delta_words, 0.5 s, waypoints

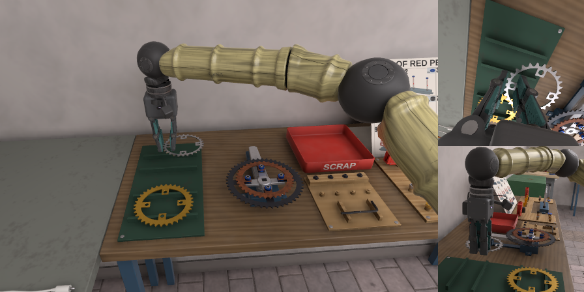R -157 451 721, 1 100 -1, 100 -1 7, 22. Camera 558, -1 55 84, 100 2 0

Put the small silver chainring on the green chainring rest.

R left 54 down 43 away 28 tipaway 1 close 22
